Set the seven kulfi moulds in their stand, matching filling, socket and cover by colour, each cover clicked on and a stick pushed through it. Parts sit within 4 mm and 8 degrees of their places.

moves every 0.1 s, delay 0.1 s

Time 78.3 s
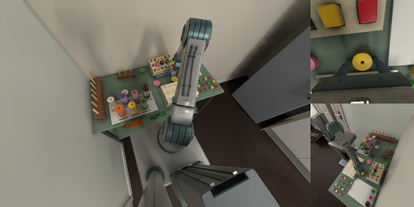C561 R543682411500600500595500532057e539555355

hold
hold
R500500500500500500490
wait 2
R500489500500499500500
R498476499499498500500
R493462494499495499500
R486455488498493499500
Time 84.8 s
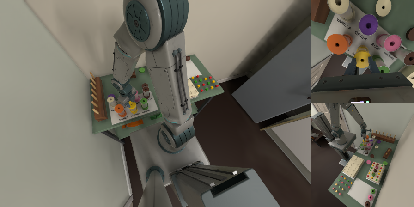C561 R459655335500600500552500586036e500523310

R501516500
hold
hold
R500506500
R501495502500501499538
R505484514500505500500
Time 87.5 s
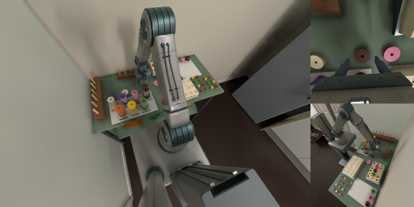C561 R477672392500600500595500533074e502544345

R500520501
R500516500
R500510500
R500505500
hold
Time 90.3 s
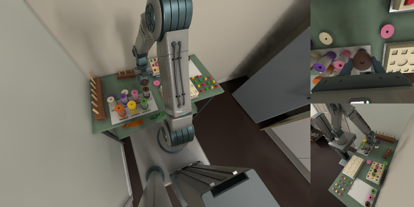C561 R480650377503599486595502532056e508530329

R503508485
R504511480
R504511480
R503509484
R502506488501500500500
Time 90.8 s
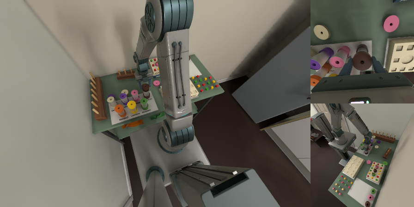C561 R482655368503599486595502532056e508529328

R501504494508500502500
R501503498513500503500
R500504500510500502500
R500506502
R499506502
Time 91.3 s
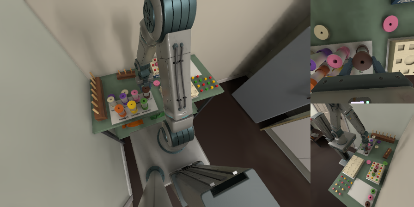C561 R482657367500600500595500532056e507527323

R500504501500500500511
R500502500
hold
hold
R500498500
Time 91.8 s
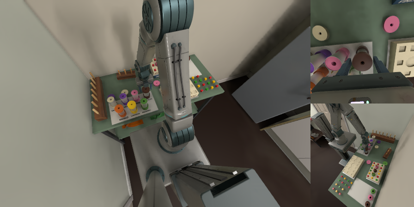C561 R482659367500600500595500532067e507528324

R500489500
R500480500
R500484500
R500493500
hold
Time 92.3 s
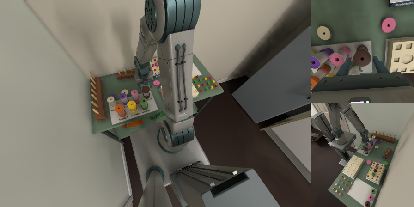C561 R482653367500600500595500532067e508525320

hold
R500500500500500500469
hold
hold
hold
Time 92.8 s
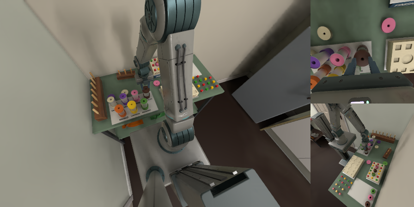C561 R482653367500600500595500532036e508525320

R500501500
R500505500
R500509500
R500513500
R500514500
R500515500
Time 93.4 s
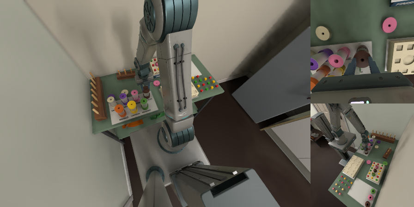C561 R482655367500600500595500532036e508526322

hold
hold
R500506500
R501498501500500500538
R506490509
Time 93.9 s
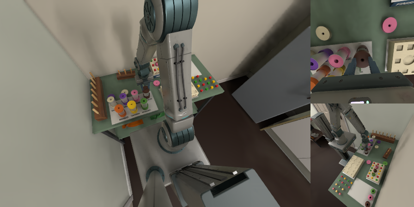C561 R482655367500600500595500532036e508526322

R512483518
R519488531
R524497540
R527505544
R527510543
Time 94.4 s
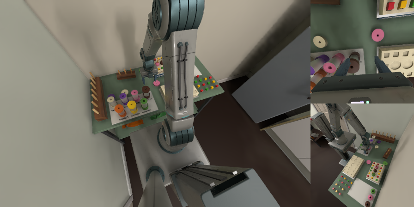C561 R491651381500600500595500533074e512527324

R525518540
R522526535
R516534526
R510537516
R504530508
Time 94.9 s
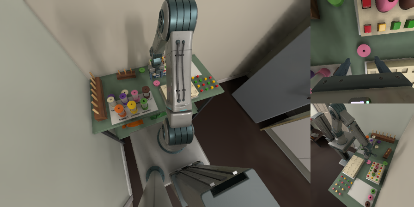C561 R502664399500600500595500532074e516538341

R502519503
R501508500
R500502500
hold
hold
hold
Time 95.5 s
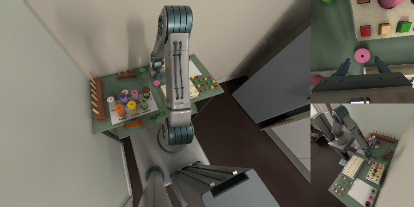C561 R503671401500600500595500532074e516544347

R500508500
R500516500
R500521500
R500521501
R500517500
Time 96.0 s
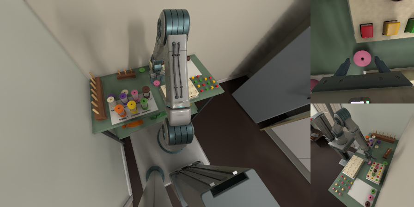C561 R503678401500600500595500532074e515547350

R499510500
R499504500
R500502500
hold
hold
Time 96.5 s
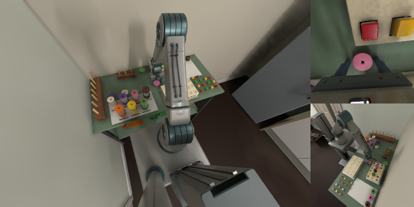C561 R502682401500600500595500532074e515550353

R500500499499500500475
hold
R500500500
hold
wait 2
R500491500500499500490e504494496
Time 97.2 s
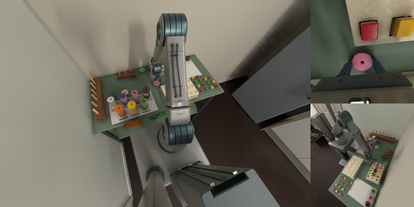C561 R502682401500600500595500532057e515550353

R499479499500497499500e505487490
R496465496499493499500e505479482
R490456492497488500500e503475477
R481455487497486500500e499475475
R473460482497485500500
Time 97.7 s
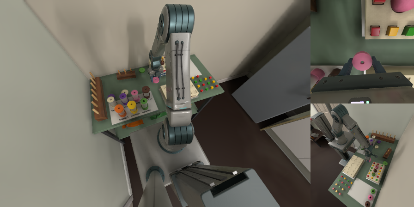C561 R500666398501600498590501544057e517543346

R466468477496485499500
R462475473496485499500
R459483471497485499500
R458488471497485500500
R457491471497485500500
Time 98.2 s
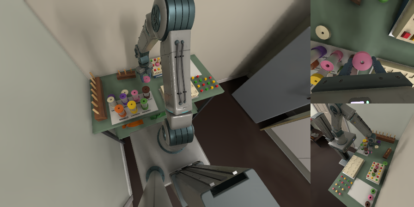C561 R480652385503600493574502567057e511534335

R457493471497485500500
R459495471497486499500
R463497474497488500500
R473501482497491500500
R484504490498494500500
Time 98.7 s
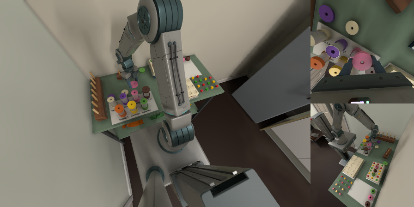C561 R459649370506599489555506583057e503533331

R494504496
hold
R500500499
hold
hold
R504504493
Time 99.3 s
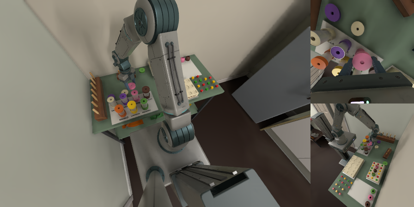C561 R456651368507599488552507585057e500534331

R508508486
R510511482
R510512482
R508509485
R506505489501499501500
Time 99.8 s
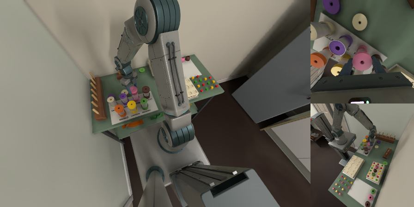C561 R460655362507599488552507585057e501532330

R504504495507499504500
R502504498512500506500
R500504500509500505500
R499505501
R499506502
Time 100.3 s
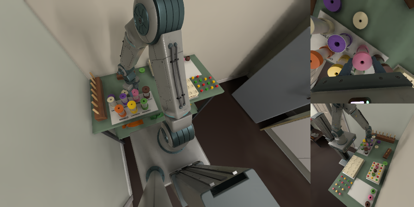C561 R462657359501600500551500586057e502529325

R499504501500500500510
hold
R500503500
hold
R500498500
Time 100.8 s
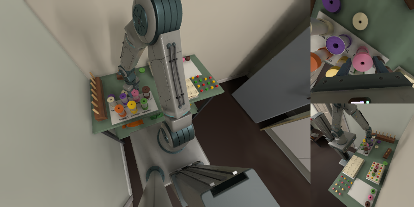C561 R461659359500600500551500586067e501530325

R500489500
R500481500
R500484500
R500493500
hold
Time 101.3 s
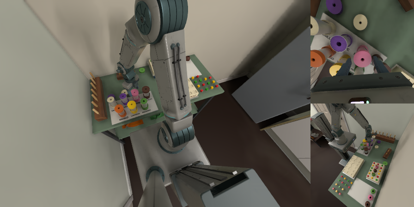C561 R461654360500600500551500586067e503527322

hold
R500500500500500500469
hold
hold
hold
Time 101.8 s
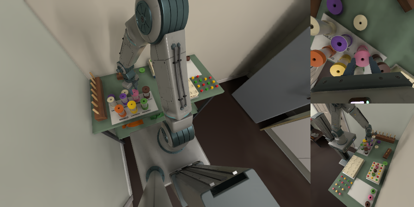C561 R461654359500600500551500586036e503527322

R500501500
R500505500
R501510500
R500513500
R500515500
R500516500
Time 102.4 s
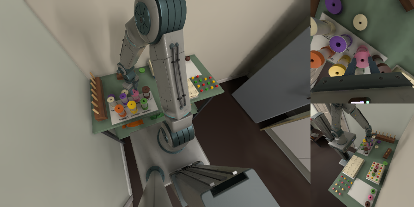C561 R461656360500600500551500586036e502528324

hold
hold
R501507500
R499498500500500500532
R488489501
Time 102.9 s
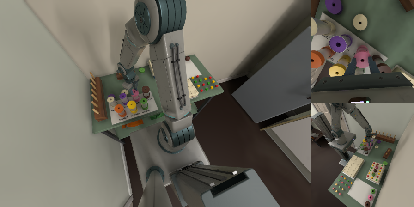C561 R461655360500600500551500586036e502528323

R475482502500499500500
R461486503
R452493505500498500500
R447498506
R446501505500498500500
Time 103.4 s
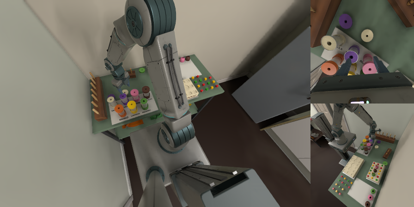C561 R444650361500600500549500587068e497530323

R447506505500498500500
R448511505501498500500
R452519505501498500500
R458528504500498501500
R469536503500498501500
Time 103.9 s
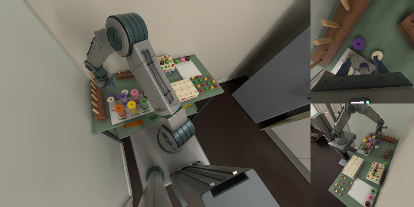C561 R417656364501600500546500589068e480542330

R480539502
R490532500501498500500
R497521501e494514508
R500509501e500506506
R501503500e501501502
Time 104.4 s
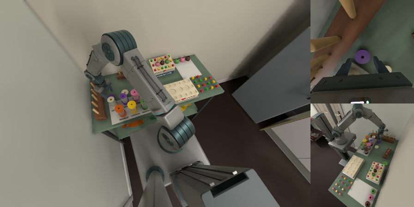C561 R409671365501600500544499590068e469555336

Re501499500
hold
hold
hold
hold
R502507500
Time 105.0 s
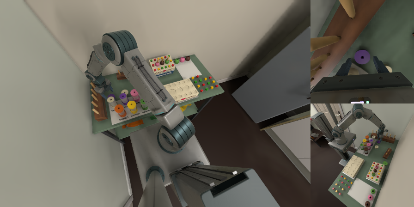C561 R409672364501600501544499590068e470556336

R503515499499500501500
R502520499
R502520499500500500500
R501516500
R500510500
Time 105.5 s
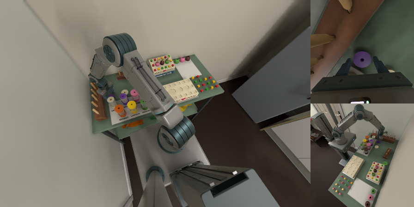C561 R410679364500600500544500590068e468560338

hold
R500501500
R500500500500500500482
hold
hold
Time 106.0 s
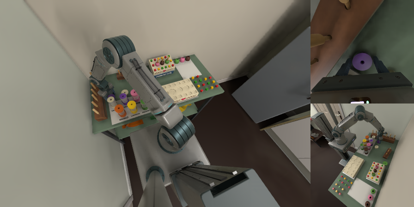C561 R410682364500600500544500590059e467561339

hold
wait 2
R500492500500500500490
R501482500
R503468499499501498500
R505458498499503496500
